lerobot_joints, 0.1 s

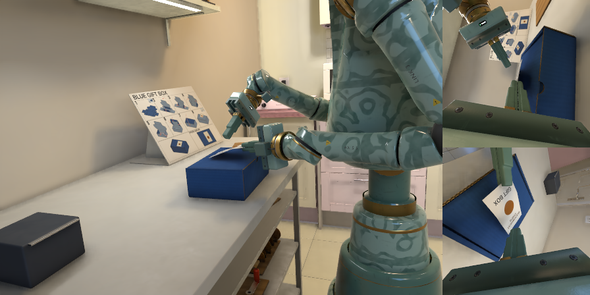R joints 18 3 -28 108 67 -92 84, 432 40 995, 27 71 -65, 22 61 76, 0. L joints -32 7 -16 123 59 -11 32, 346 100 973, 90 -42 -12, -12 5 -99, 0. Torso joints 431. Base. Camera -21 945 1173, 46 -86 -21, -89 -45 -8
{"right_j1.pos": 18.4, "right_j2.pos": 3.3, "right_j3.pos": -28.2, "right_j4.pos": 107.5, "right_j5.pos": 66.6, "right_j6.pos": -92.4, "right_j7.pos": 84.1, "right_grip.pos": 0, "left_j1.pos": -31.9, "left_j2.pos": 6.6, "left_j3.pos": -15.7, "left_j4.pos": 123.0, "left_j5.pos": 58.9, "left_j6.pos": -10.6, "left_j7.pos": 32.3, "left_grip.pos": 0, "t1.pos": 430.7, "forward.pos": 0.0, "left.pos": 0.0, "turn_left.pos": 0.0}

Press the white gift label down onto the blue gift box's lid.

{"right_j1.pos": 19.0, "right_j2.pos": -1.1, "right_j3.pos": -30.3, "right_j4.pos": 101.1, "right_j5.pos": 60.9, "right_j6.pos": -87.6, "right_j7.pos": 80.9, "right_grip.pos": 0, "left_j1.pos": -30.4, "left_j2.pos": 10.0, "left_j3.pos": -18.1, "left_j4.pos": 120.0, "left_j5.pos": 59.8, "left_j6.pos": -5.4, "left_j7.pos": 30.8, "left_grip.pos": 0, "t1.pos": 431.1, "forward.pos": 0.0, "left.pos": 0.1, "turn_left.pos": 0.0}
